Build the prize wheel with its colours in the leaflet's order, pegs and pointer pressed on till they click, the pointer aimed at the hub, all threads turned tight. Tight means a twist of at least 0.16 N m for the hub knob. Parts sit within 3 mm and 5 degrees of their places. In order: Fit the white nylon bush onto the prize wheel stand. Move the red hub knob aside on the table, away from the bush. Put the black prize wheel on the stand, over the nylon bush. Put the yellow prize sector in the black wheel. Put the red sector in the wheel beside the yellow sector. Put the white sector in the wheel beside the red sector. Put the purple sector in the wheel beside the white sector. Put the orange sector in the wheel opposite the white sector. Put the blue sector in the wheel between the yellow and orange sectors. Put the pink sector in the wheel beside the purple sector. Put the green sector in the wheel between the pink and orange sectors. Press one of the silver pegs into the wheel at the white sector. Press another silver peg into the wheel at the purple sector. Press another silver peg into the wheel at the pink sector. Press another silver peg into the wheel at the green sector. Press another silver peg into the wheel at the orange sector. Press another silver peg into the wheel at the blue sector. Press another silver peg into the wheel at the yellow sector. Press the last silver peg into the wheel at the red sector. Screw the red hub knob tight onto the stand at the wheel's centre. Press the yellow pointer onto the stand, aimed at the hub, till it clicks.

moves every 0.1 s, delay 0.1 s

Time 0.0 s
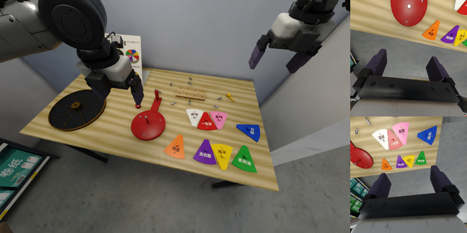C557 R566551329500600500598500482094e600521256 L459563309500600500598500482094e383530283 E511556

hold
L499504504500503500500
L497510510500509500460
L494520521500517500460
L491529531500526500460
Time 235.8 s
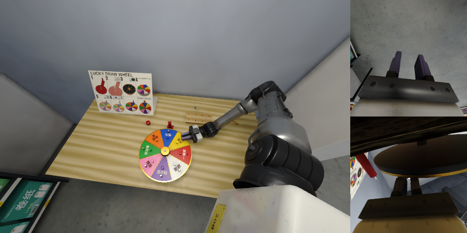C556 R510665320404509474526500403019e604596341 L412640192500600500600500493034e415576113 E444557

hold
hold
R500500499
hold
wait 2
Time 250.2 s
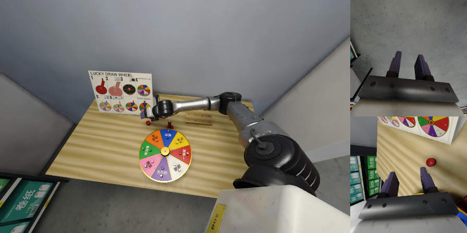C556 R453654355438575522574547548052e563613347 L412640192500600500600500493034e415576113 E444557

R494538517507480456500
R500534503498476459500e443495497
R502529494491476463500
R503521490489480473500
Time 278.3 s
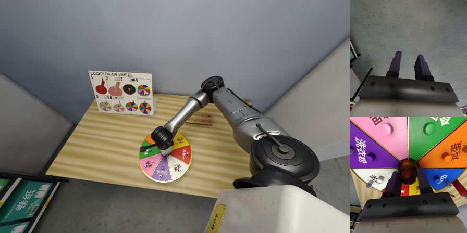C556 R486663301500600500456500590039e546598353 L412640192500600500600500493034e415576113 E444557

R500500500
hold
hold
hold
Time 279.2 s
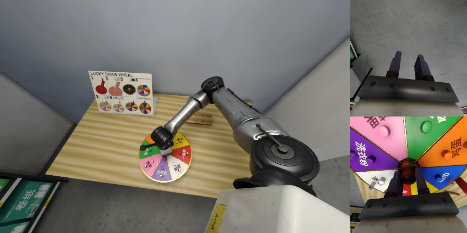C556 R486663301500600500473500596031e547599352 L412640192500600500600500493034e415576113 E444557

R500500500500548500500
R500500500500553500500
R500500500500554500500
R500500500500554500500
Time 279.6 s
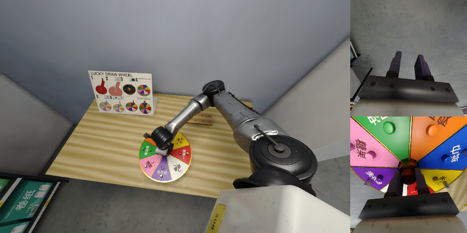C556 R486663301500600500546500589031e549604351 L412640192500600500600500493034e415576113 E444557

R500500500500554500500
R500500500500554500500
R500500500500554501500
R500500500500554501500
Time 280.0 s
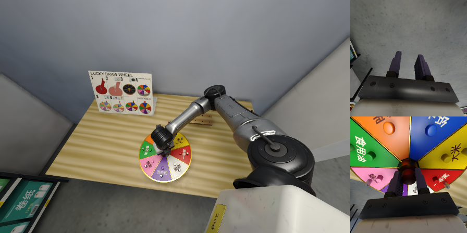C556 R486663301500600500596500530031e551609349 L412640192500600500600500493034e415576113 E444557

R500500500499554500500e504509496
R500500500499553501500
R500500500500554501500
R500499500500554500500
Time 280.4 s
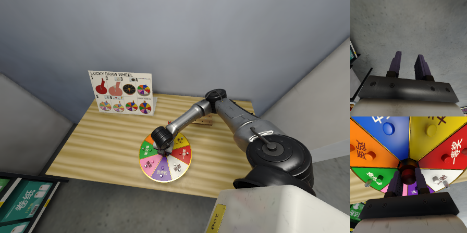C556 R486663301500600500588500453031e553613347 L412640192500600500600500493034e415576113 E444557

R499499500500554501500
R499499500500554501500
R499499500500554500500
R499499500500554500500
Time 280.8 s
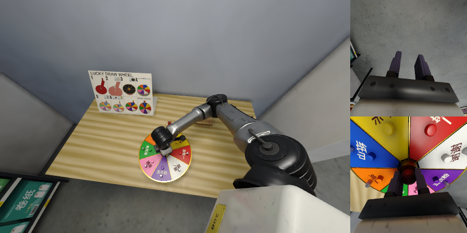C556 R486663301500600500528500404031e555619343 L412640192500600500600500493034e415576113 E444557

R499499500500554501500
R499499501500554501500
R499499501500553500500
R499499501500554500500
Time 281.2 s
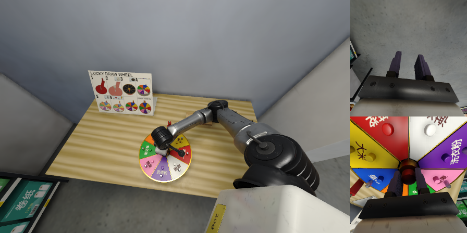C556 R486663301500600500452500412031e557625339 L412640192500600500600500493034e415576113 E444557

R499499501500554501500
R500499501500554501500e503508494
R500499501500552500500e501503498
R500499501500544500500e500499501
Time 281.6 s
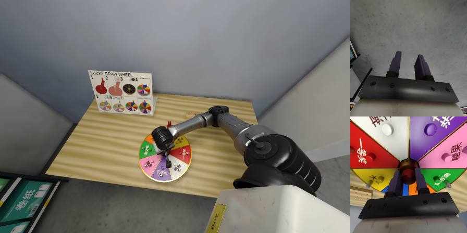C556 R486663301500600500404500472031e559629336 L412640192500600500600500493034e415576113 E444557

R500499501500533501500e500496502
R500499501500518500500
R500500501500507500500
hold
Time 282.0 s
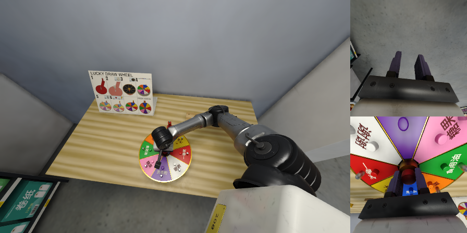C556 R486663301500600500400500504031e559629336 L412640192500600500600500493034e415576113 E444557

hold
R500500501500499500510
R500500501500499501508
hold
R500500500500500500500
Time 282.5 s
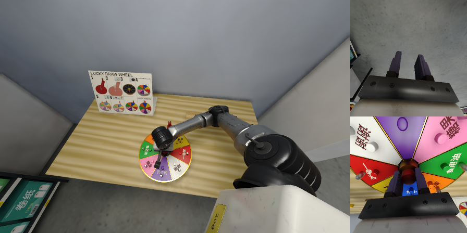C556 R486663301499600500400499504040e559629336 L412640192500600500600500493034e415576113 E444557

R500500499500498500500
R500500499500488500500
R500500500500475500500
R500500501500461500500
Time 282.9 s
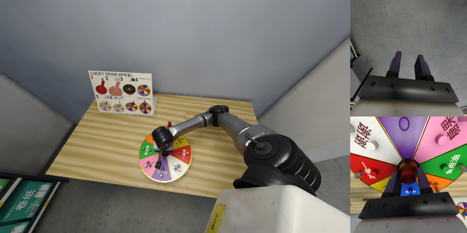C556 R486663301500600500400500492039e558627338 L412640192500600500600500493034e415576113 E444557

R500500500500452500500
R500500500500448500500
R500500500500446500500
R500500500500446500500
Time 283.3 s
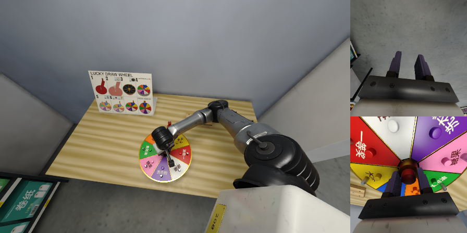C556 R486663301500600500430500429039e557621342 L412640192500600500600500493034e415576113 E444557

R500499500500446500500
R500499500501446500500
R500500500501446500500
R500500500500447500500
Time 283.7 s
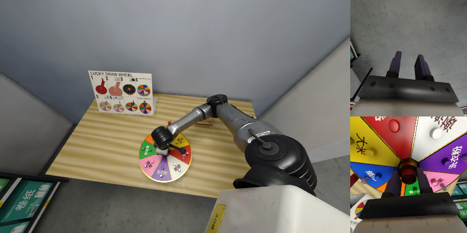C556 R486663301500600500502500400039e554616345 L412640192500600500600500493034e415576113 E444557

R500500500500446500500
R500500500500446500500e494485508
R500500500500446500500
R500499500500447500500
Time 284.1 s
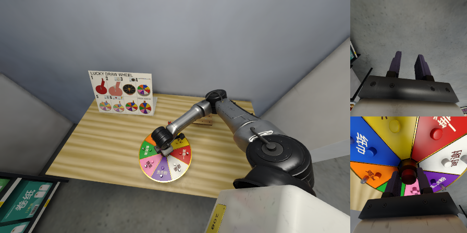C556 R486663301499600500572501431039e552610348 L412640192500600500600500493034e415576113 E444557

R500500500500446499500
R500500500500446500500
R499500500500446500500
R500500500500446500500
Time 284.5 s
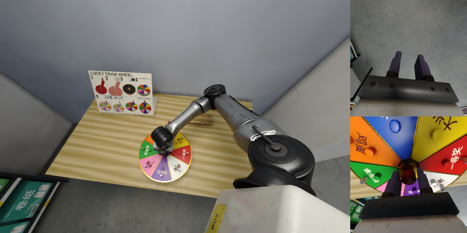C556 R486663301499600500600501503039e550605350 L412640192500600500600500493034e415576113 E444557

R500500500500446500500
R500499500500446500500
R500499500501447500500e493486504
R500500500501447500500
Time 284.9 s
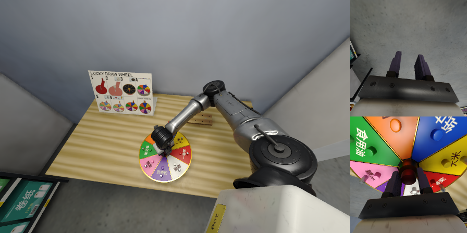C556 R486663301500600500568500574039e548600352 L412640192500600500600500493034e415576113 E444557

R500500500500446500500
R500500500500446500500
R500500500500448500500
R500500500500456500500
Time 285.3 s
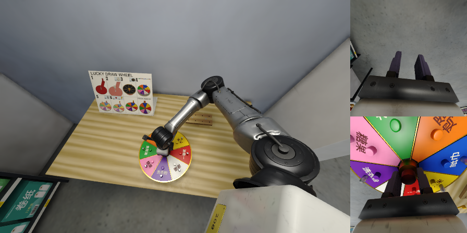C556 R486663301499600500495500600039e546596353 L412640192500600500600500493034e415576113 E444557

R500500500500467500500
R500500500501482500500
hold
R500500500500499500500
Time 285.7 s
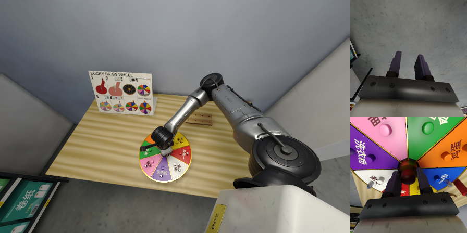C556 R486663301499600500457499590039e544595353 L412640192500600500600500493034e415576113 E444557

R500500500500500500483
hold
hold
hold
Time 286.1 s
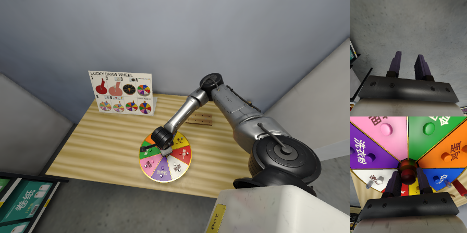C556 R486663301499600500456500590032e544595353 L412640192500600500600500493034e415576113 E444557

hold
hold
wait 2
R500500500500512500500
R500500500500527500500
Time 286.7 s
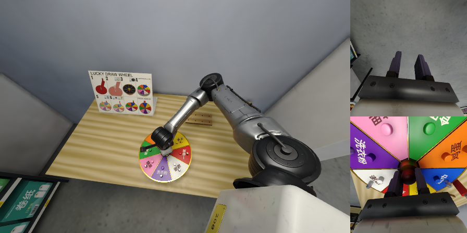C556 R486663301499600500462499593031e545595353 L412640192500600500600500493034e415576113 E444557

R500500500499541500500
R500500500499550500500
R500500500499554500500e504508498
R500499500499555500500
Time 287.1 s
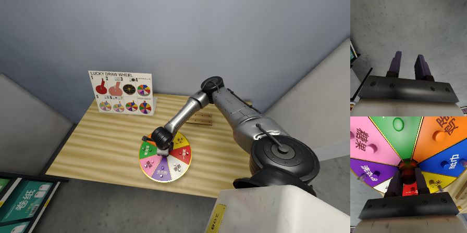C556 R486663301500600500529500596031e546599352 L412640192500600500600500493034e415576113 E444557

R500499500499556500500
R500499500499556500500
R500499500499556501500
R500499500500556501500
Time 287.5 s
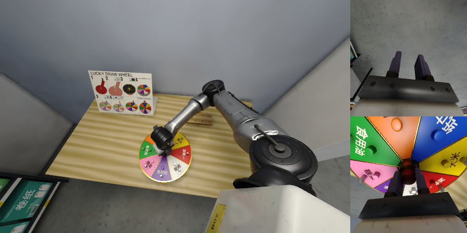C556 R486663301500600500590500543031e549603351 L412640192500600500600500493034e415576113 E444557

R500499500500556501500
R500499500500556501500
R500499500500556501500
R500499500500556501500e505509496
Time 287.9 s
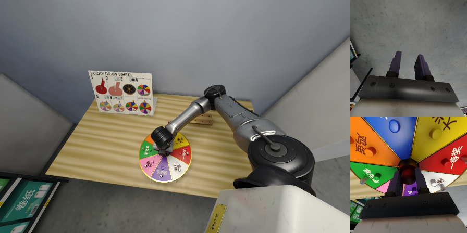C556 R486663301500600500593500463031e551609349 L412640192500600500600500493034e415576113 E444557

R500499500500556501500
R500499500500556501500
R500499500500556501500
R500499500500556500500
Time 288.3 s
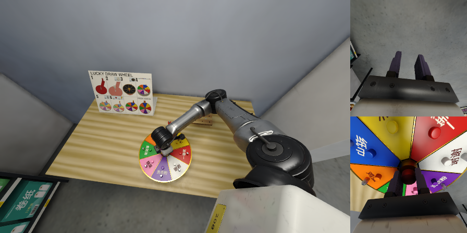C556 R486663301500600500536500407031e554614346 L412640192500600500600500493034e415576113 E444557

R500499500500555500500
R500499500500555500500
R500499500500556500500
R500499500500556500500
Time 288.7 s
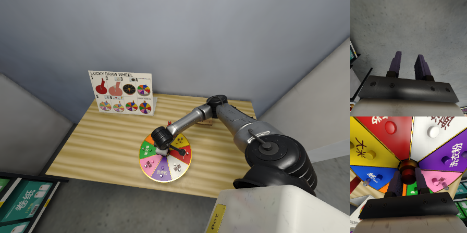C556 R486663301500600500457500410031e556620343 L412640192500600500600500493034e415576113 E444557

R500499501500556501500e504512492
R500499501500556501500
R500499500500556500500
R500499500499556500500
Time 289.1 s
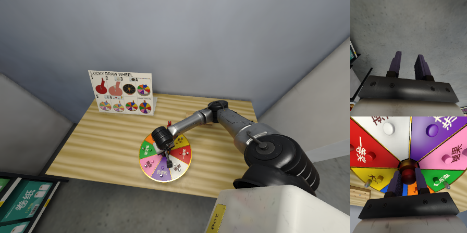C556 R486663301500600500404500471031e558626339 L412640192500600500600500493034e415576113 E444557

R500499500499556501500
R500499501500554500500
R500499501500545500500
R500499501500534500500
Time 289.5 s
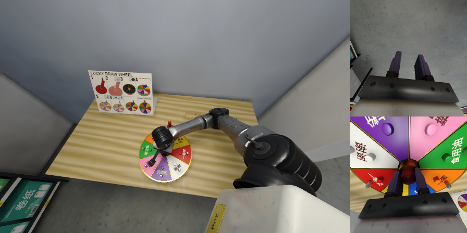C556 R486663301500600500411500545031e560633333 L412640192500600500600500493034e415576113 E444557

R500499501500519500500
hold
R500499501500501500500
hold
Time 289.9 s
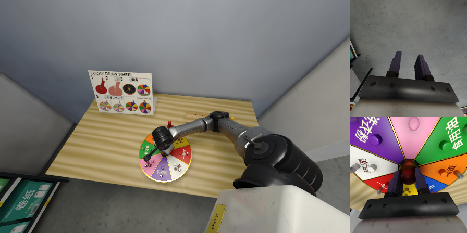C556 R486663301500600500420500560031e560635331 L412640192500600500600500493034e415576113 E444557

hold
R500499501500500500510
R500499501500500500508
hold
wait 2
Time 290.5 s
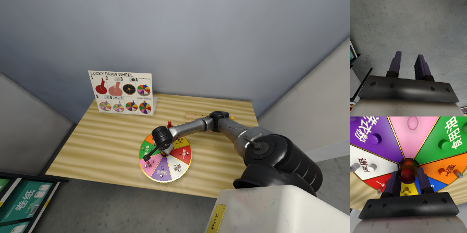C556 R486663301500600500420500560041e560635331 L412640192500600500600500493034e415576113 E444557

R500501499
R500501499500493500500
R500500500500482500500
R500499500500468500500
